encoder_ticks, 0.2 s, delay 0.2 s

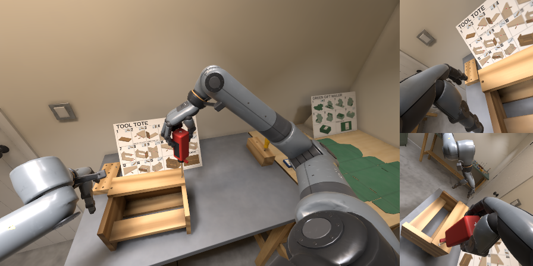R joints 36 66 -5 119 102 -88 -18, 500 -205 344, 2 2 -100, 34 94 2, 35, tips 7 20 122, 26 70 124, 6 71 123, -14 43 56. L joints 58 59 -61 125 42 -81 74, 556 89 216, 0 1 -100, -100 6 0, 96, tips 16 11 122, 29 -104 124, 6 -104 124, -18 -105 121. Torso joints 755. Base. Head -32 34. Camera 122 -46 648, 70 -44 -56, -53 -85 0
2459,2801,1986,3404,3209,1047,1843,35,7,20,122,26,70,124,6,71,123,-14,43,56,2707,2715,1352,3470,2529,1123,2894,96,16,11,122,29,-104,124,6,-104,124,-18,-105,121,755,0,0,2048,1682,2435

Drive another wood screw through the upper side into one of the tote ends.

2447,2798,1977,3402,3198,1055,1842,20,20,62,106,24,49,117,6,52,116,-13,43,57,2709,2711,1351,3463,2531,1124,2891,96,17,11,123,28,-104,125,6,-105,124,-18,-105,121,754,0,0,2048,1682,2435
